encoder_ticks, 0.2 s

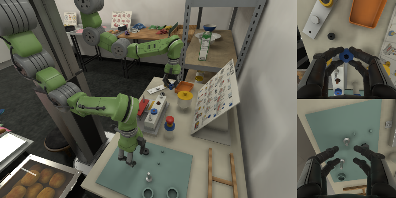R joints 9 -3 35 76 128 138 38, 489 -257 94, 0 0 -100, 15 99 0, 37, tips 18 -27 147, 18 26 147, -18 26 147, -18 -26 146. L joints 6 -7 61 49 133 130 -53, 517 245 122, -1 -1 -100, 100 0 -1, 11, tips 19 13 146, 18 -14 145, -18 -14 146, -18 13 145. Torso joints 794. Camera 683 -530 633, -31 72 -62, 93 35 -5
2145,2014,2441,2914,3504,3614,2479,37,18,-27,147,18,26,147,-18,26,147,-18,-26,146,2121,1964,2739,2610,3567,3525,1440,11,19,13,146,18,-14,145,-18,-14,146,-18,13,145,794

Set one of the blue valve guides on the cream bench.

2145,2012,2443,2915,3503,3616,2478,37,18,-26,147,18,27,147,-18,26,147,-18,-25,147,2138,2039,2619,2587,3636,3404,1495,0,17,4,142,19,0,139,-17,0,140,-17,1,140,794
